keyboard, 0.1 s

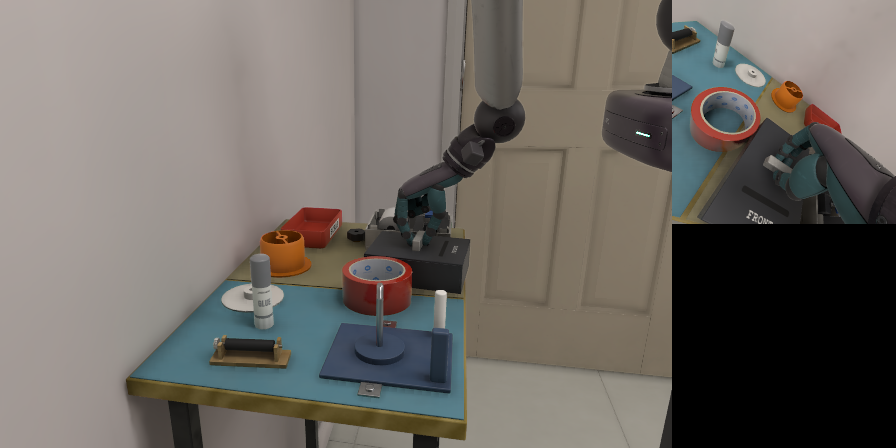R 137 318 865, -2 100 1, -94 -2 33, 7, tips 15 35 124, 23 57 125, 6 57 126, -10 43 56, -22 42 51. Camera 387, -1 32 95, 100 2 0

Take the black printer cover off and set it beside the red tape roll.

> r1 thumb 0 -6 2 index 0 4 1 middle 0 4 1
